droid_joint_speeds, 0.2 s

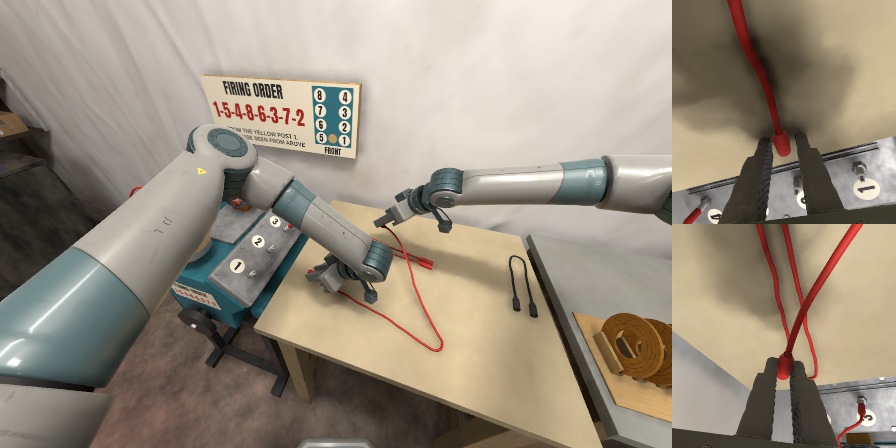R joints 103 44 -115 109 68 -38 -140, 701 -144 104, 49 39 -78, -62 79 0, 14. L joints 99 -3 -124 106 74 -97 -17, 565 64 17, 43 56 -71, -79 61 0, 25. Torso joints 656. Base. Head 0 40. Camera 141 -2 570, 76 0 -65, 0 -100 0

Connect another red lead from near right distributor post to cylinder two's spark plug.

[0.00, 0.00, 0.00, -0.01, 0.01, 0.00, -0.01, 1.00, 0.00, 0.00, 0.00, -0.02, 0.01, 0.00, -0.02, 1.00, 0.000, 0.000, 0.000, 0.00, 0.00, 0.00]
